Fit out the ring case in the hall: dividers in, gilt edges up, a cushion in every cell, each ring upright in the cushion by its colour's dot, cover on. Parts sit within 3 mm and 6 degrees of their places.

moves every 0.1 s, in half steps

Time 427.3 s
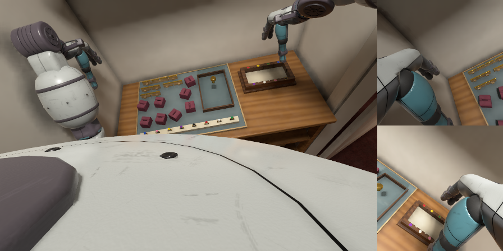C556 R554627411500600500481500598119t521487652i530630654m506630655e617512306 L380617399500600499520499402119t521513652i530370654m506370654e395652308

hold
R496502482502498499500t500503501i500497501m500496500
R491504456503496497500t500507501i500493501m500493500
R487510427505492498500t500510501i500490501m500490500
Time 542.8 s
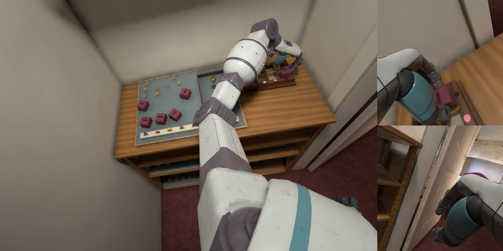C556 R612745289518582554557447562030t521533654i530583655m506583654e620680138 L582684436504600499400504493040t521473653i529413654m505412654e493640346

L500510500
L500510500
L500510500
L500510500
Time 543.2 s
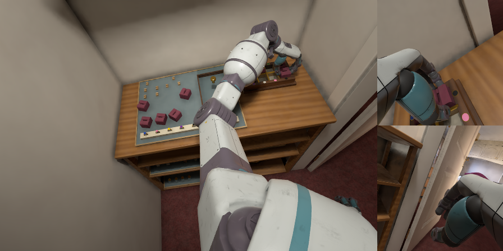C556 R612745289518582554557447562030t521533654i530583655m506583654e620680138 L582686436504600499400504493040t521473653i529413654m505412654e493641345

L500508500
hold
hold
Lt500491499i500506499m500503500
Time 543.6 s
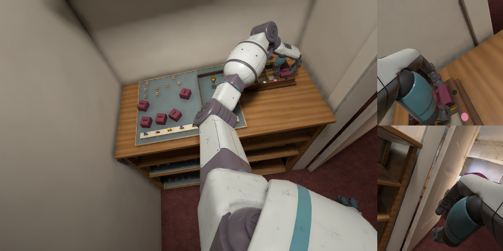C556 R612745289518582554557447562030t521533654i530583655m506583654e620680138 L582687436505600499400505493040t521473653i529413654m505413654e493641345

Lt500501500i500501500m500501500
Li500499500m500499500
L500502500501502502500
Lt500499500i500498500m500498500
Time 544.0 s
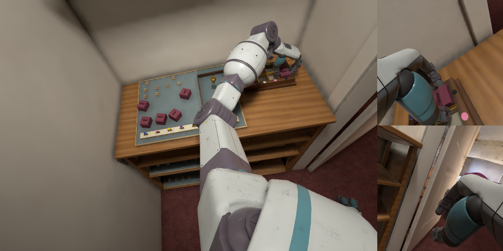C556 R612745289518582554557447562030t521533654i530583655m506583654e620680138 L582687436504600500400504494044t521476653i529412654m505411654e493641345

L500502500500500500500t501500500i500498500m500498500
Lt500504500i500494500m500494500
L500498500t500508500i500488500m500489500
L495480498t500509500i500486500m501487500
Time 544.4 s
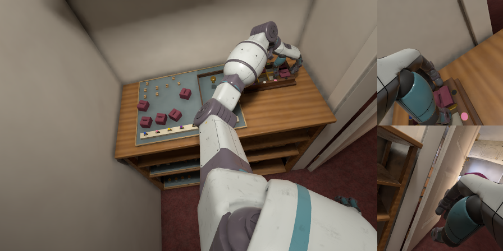C556 R612745289518582554557447562030t521533654i530583655m506583654e620680138 L582686435504600499400504493058t521481653i529403654m505403654e493641345

L482460495500496500500t500505500i500492500m501493500
L450456485500490500500t500501500i500499500m500499500
L418468473498486501500m500502500
L398474469498482501500
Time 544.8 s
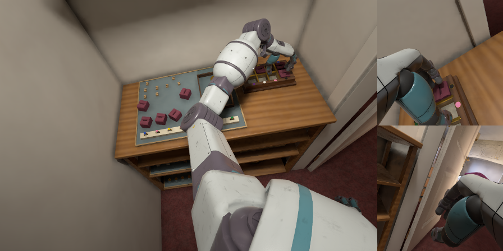C556 R612745289518582554557447562030t521533654i530583655m506583654e620680138 L570678432504600500401504485064t521484653i529399654m506399654e481642343

L395474466498480501500
L395480466498480501500
L395486466497480499500
L395490466499480498500
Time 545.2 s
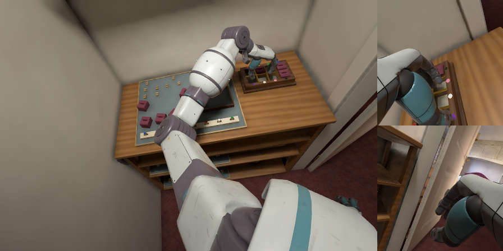C556 R612745289517582554557447562030t521533654i530583655m506583654e620680138 L548674425504600501405504470064t521484653i529400654m506400654e458643334

L393492467498482501500
L393494467498484501500
L393496467498484501500
L393500467498484501500
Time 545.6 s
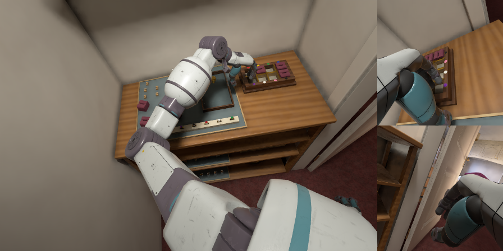C556 R612745289517582554557447562030t521533654i530583655m506583654e620680138 L525672418503600501409504459064t521484653i529400654m506400654e436639322

L393500467498482501500
L395500466498482501500e429490429
L395500466498482501500e448512422
L393504467498482501500e452512423
